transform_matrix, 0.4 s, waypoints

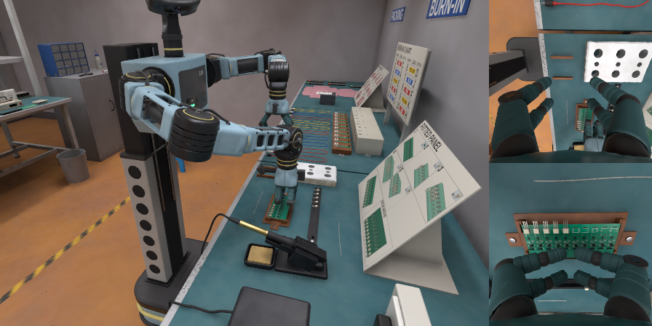R 470 -139 27, 5 0 -100, 1 100 0, 7, tips 19 -12 107, 19 12 108, -19 12 108, -19 -12 109. L 386 97 169, 0 0 -100, 100 0 0, 54, tips 19 35 131, 19 -35 131, -19 -35 131, -19 35 131. Base. Camera 551 -860 523, -26 86 -44, 96 29 -1
right matrix: -0.999 0.006 0.052 0.470 0.006 1.000 -0.002 -0.139 -0.052 -0.002 -0.999 0.027; gripper: 0.007; thumb: 0.019 -0.012 0.107; index: 0.019 0.012 0.108; middle: -0.019 0.012 0.108; ring: -0.019 -0.012 0.109
left matrix: 0.000 1.000 0.003 0.386 1.000 0.000 0.002 0.097 0.002 0.003 -1.000 0.169; gripper: 0.054; thumb: 0.019 0.035 0.131; index: 0.019 -0.035 0.131; middle: -0.019 -0.035 0.131; ring: -0.019 0.035 0.131
base: 0.000 0.000 0.000

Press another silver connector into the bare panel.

right matrix: -0.999 0.007 0.054 0.554 0.007 1.000 -0.002 -0.113 -0.054 -0.001 -0.999 0.027; gripper: 0.012; thumb: 0.019 -0.014 0.109; index: 0.019 0.014 0.109; middle: -0.019 0.014 0.109; ring: -0.019 -0.013 0.108
left matrix: 0.000 1.000 0.002 0.386 1.000 0.000 0.002 0.097 0.002 0.002 -1.000 0.169
